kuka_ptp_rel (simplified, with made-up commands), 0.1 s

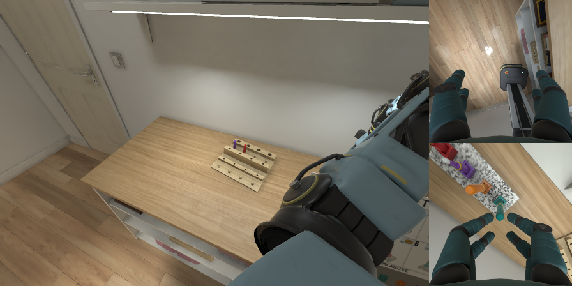R joints 24 124 -102 68 -17 55 27, 20 -745 157, 0 0 -100, 40 92 0, 21, tips 19 -18 131, 19 19 131, -19 18 131, -19 -19 131. L joints 116 42 -101 86 -71 99 -47, 509 213 341, 0 0 -100, 0 -100 0, 112, tips 19 66 131, 19 -66 131, -19 -66 131, -19 66 131. Torso joints 725. Base. Head -46 41. Camera 111 -62 633, 52 -54 -66, -72 -70 0

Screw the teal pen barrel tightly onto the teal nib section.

R: PTP_REL {A1 2.12, A2 1.10, A3 0.01, A4 1.56, A5 -2.92, A6 -0.17, A7 -9.82}
R: GRIP(20.6)
